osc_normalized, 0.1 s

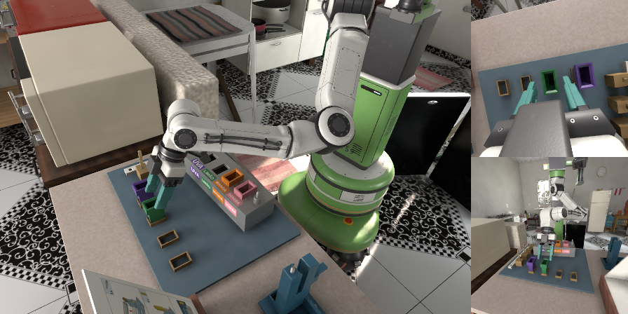R 936 -66 102, 42 -8 -90, -18 -98 0, 54. Base. Camera 1174 464 724, -52 -54 -66, -74 68 3

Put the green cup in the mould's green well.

[0.018, -0.001, -0.032, 0.000, 0.000, 0.000, -0.06, 0.000, 0.000, 0.000]
